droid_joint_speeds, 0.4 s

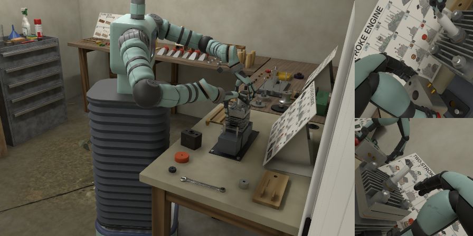R joints 23 73 -43 127 14 -37 77, 461 -220 192, 45 22 -86, 79 36 50, 81, tips 13 -10 103, 18 89 104, 3 89 105. L joints 73 22 -65 88 67 -84 68, 508 -71 198, 4 7 -100, -82 58 1, 59, tips 12 -5 105, 18 -77 107, 3 -76 105. Torso joints 321. Base. Camera 257 -1465 694, -3 91 -41, 100 5 3

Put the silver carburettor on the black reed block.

[0.00, 0.00, 0.00, 0.00, 0.00, 0.00, 0.00, 0.00, 0.000, 0.000, 0.000, 0.000, 0.000, 0.000, 0.000, 0.000, 0.000, -0.04, -0.12, -0.04, -0.18, -0.16, -0.10, 0.35, 0.46, 0.003, 0.000, 0.002, 0.000, 0.000, 0.000, 0.000, 0.000, 0.000, 0.000, 0.000, 0.000, 0.000]
